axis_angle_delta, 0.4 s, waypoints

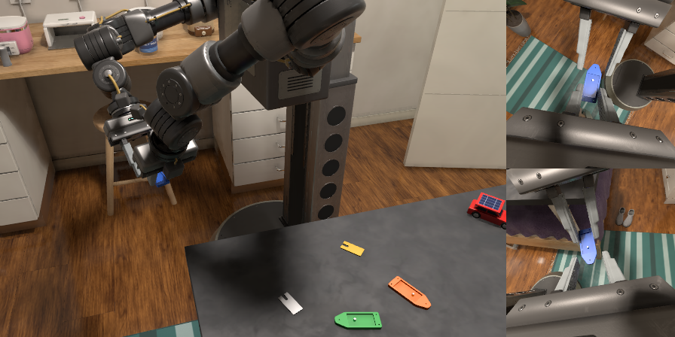R 438 221 47, -15 69 -71, 98 21 0, 43. L 426 274 56, 11 -49 -86, -98 -21 0, 27. Camera 519 1011 596, -31 -75 -59, -92 38 0

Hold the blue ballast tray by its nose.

right position: -0.3 1.3 -1.2; rotation: -0.08 0.14 -0.99 0.1
left position: 0.0 0.0 0.0; gripper: 2.3
